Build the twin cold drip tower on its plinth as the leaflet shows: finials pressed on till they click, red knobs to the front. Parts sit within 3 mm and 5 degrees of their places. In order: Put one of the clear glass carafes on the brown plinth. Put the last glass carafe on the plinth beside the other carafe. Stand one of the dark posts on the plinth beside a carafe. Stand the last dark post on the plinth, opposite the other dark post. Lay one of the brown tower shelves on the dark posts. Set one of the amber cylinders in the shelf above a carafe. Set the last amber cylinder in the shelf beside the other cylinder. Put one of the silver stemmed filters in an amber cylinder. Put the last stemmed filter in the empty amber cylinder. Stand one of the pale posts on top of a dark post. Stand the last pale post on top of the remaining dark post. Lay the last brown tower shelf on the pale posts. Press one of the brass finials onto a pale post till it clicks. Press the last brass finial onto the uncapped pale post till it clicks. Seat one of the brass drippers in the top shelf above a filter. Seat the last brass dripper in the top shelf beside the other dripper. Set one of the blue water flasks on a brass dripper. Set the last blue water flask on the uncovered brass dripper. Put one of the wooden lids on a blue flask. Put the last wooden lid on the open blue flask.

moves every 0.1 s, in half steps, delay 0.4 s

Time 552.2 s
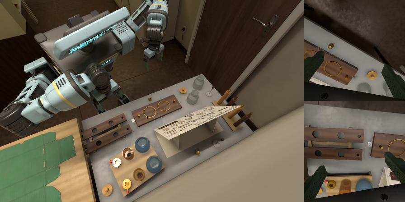C559 R445657340500600500572500570110e381614298 L501661412500600500572500570110e508597488

hold
R488502489
R469506474497500499500
R448510456497500497500
R434512443496500495500
R424512438496500495500e400520477
R423512436494500495500e394520483
R425514436494500495500e396524491
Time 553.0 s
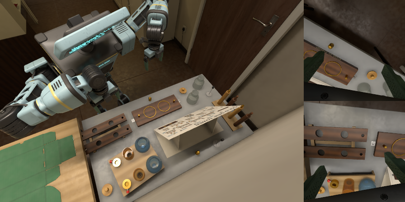C559 R440658335501600498572500570110e374616295 L501661412500600500572500570110e508597488

R426514438495500497500
R424512438495500497500
R421514437495500497500
R423514436494502495500
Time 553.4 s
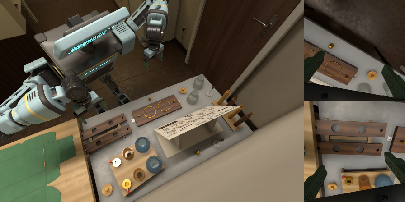C559 R423661321505600495572500570110e351621291 L501661412500600500572500570110e508598488

R425514436494502495500
R426512438495500497500
R426512438495500497500
R432512444497500497500
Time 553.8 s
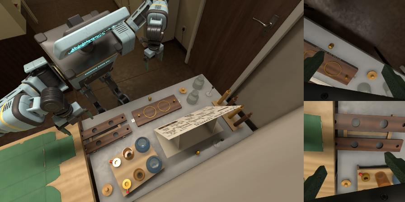C559 R407663307509599492572500570110e329629293 L501661412500600500572500570110e508597488

R446510456497500497500
R468506472
hold
R499500498
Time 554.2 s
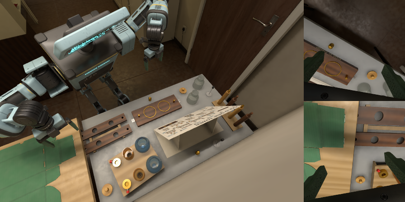C559 R391666294512599489572499570110e311637300 L500661412500600500572500570110e508597488

hold
hold
hold
L504498501
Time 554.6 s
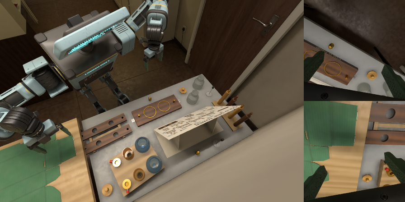C559 R387667291512599488572500570110e307639303 L501661412500600500572500570110e508597488

L509496503497498499500
L517494507497496499500
L522494510497496499500e493504519
L527492512495494497500e490504522
L532488515495494497500e492508528
L540486519495492497500e493512530
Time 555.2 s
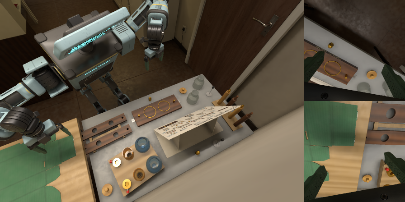C559 R387667291512599488572500570110e307639303 L502660412500600499571500570110e508598490

R500500500 L543488524495492497500e491516532
L546488527492492496500e491520537
L550488530492490496500e489524539
L549490535491490499500e489528539
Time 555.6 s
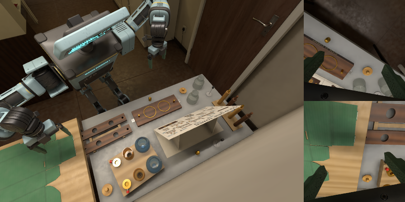C559 R387667291512599488572500570110e307639303 L508658415502600496568502573110e506600495

L551494536491490499500e491534538
L552498538491492499500e493538538
L551502541492492501500e496542535
L551506541492494502500e498544532
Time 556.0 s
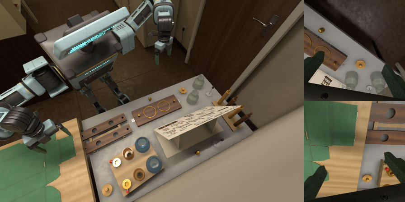C559 R387667291512599488572500570110e307639303 L518655421504600491563504578110e504606504

L548512539492496502500e500550527
L544518534492496502500e501552523
L543522530492498502500
L542526527493500504500
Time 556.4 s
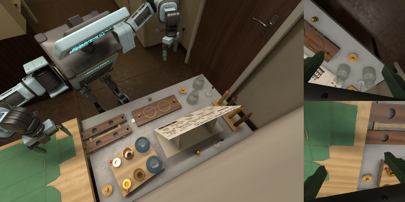C559 R387667291512599488572500570110e307639303 L529655429504599484558510581110e503615511

L538530521495502506500e512552505
L533534512495506506500e518556496
L530536503497508505500e522556489
L530538497497510503500e523550486
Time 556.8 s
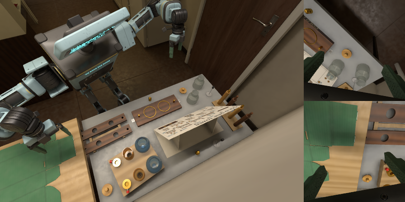C559 R387667291512599488572500570110e307639303 L539659436502597478556517581110e504627515

L527538492499512503500
L524532484501514502500
Re501500502 L521532479503514503500e529536466
L521528472503516501500e530528463
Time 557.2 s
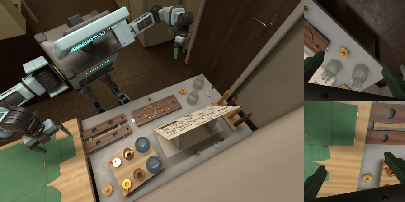C559 R387667291512599488572500570110e307639303 L547667439497597475559522578110e508638513

L519522469504516499500e530518461
Re499496503 L517516467506518498500e530514457
L515510468508518498500e528506455
L515508468507518496500e523504459
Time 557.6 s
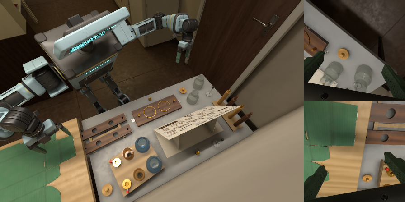C559 R387667291512599488572500570110e307639303 L552674435492597476566523571110e514646507

L515504468509516495500e521498460
L513500469509516495500e519494460
L512496471508516493500e519486460
L513494475510514493500e514486466
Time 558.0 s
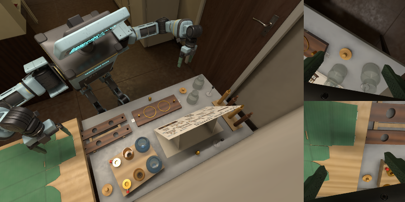C559 R387667291512599488572500570110e307638303 L555677428490598481576519562110e520648497

L512490479510512493500e512488467
L511488482508510493500e511488469
L510488484506510494500e509480476
L508490487506508494500e508480479
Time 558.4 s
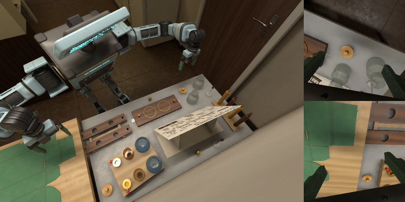C559 R387667291512599488572500570110e307638303 L558677421493599489583512554110e524646489

L507488489506506494500e507484481
L506490492507506496500
L505492494505504496500
L505494494
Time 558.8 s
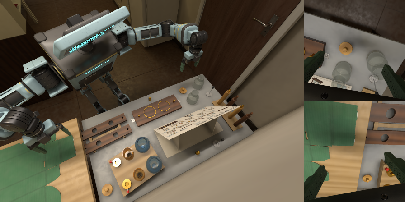C559 R387667291512599488572500570110e307638303 L561674418497600495588505547110e526642483

L503498497502502499500
hold
L500500500500500500500
hold
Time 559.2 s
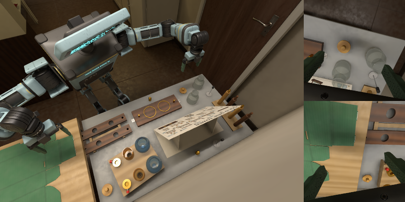C559 R387667291512599488572500570110e307639303 L562672416500600500590500544110e526641480

hold
L520514502500500500464
L541528504
L560542504
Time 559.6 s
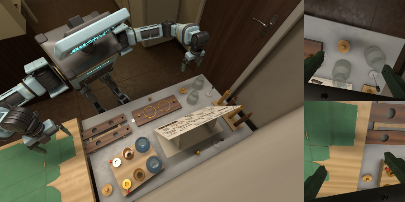C559 R387667291512599488572500570110e307639303 L562672416500600500590500544110e526641480

L573548504
L578552502
L575552504499500498500e505504463
L562542503
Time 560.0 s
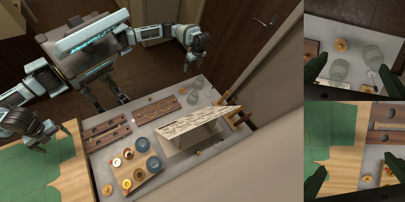C559 R387667291512599488572500570110e307639303 L568676416500600500590500544083e527642477

L545528504
L524516503
L508506499
L502500499
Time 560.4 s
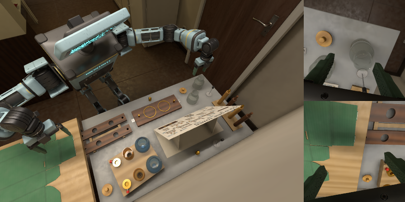C559 R387667291512599488572500570110e307638303 L584687417499600500590500544074e529643469

hold
L499502498
L499524492
L500546487
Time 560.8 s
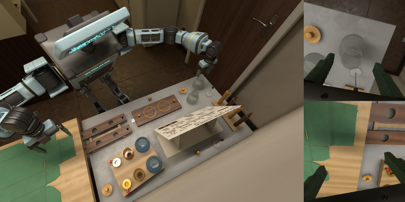C559 R387667291512599488572500570110e307638303 L588690418500600500590500544074e529644466

L501550489
L501542496
L500524500
hold
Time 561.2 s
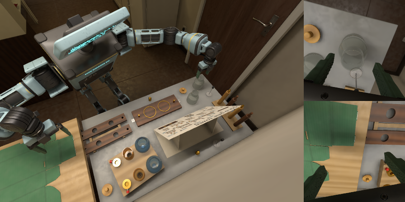C559 R387667291512599488572500570110e307638303 L588695416500600500590500544074e529646465

hold
L500500500498498501460
L500500500500498500460
L500500500500500500460
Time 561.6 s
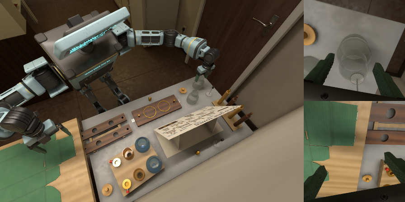C559 R387667291512599488572500570110e307638303 L588700416500600500590500544074e529648465

L500500500500500500460
L500500500500500500460
L500500500500500500490
L500500500500500500490
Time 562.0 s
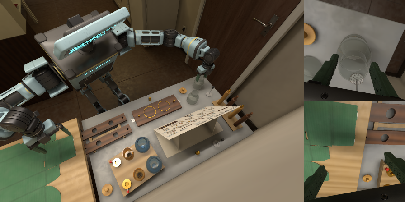C559 R387667291512599488572500570110e307638303 L588700416500600500590500544048e529648465

L500500500500500500490
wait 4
L493480498
L482458495500498500500
L460444487500494500500
L438444482500492500500
L421448477500490500500e494484535
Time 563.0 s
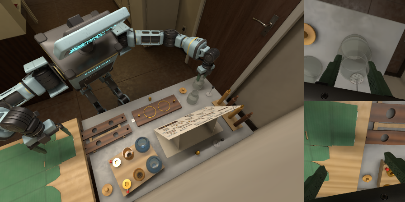C559 R387667291512599488572500570110e307638303 L588699416500600500590500544047e529648466

L414456475500490500500e495484531
L409470470501490502500
L406484469499488503500
L404496470499488503500
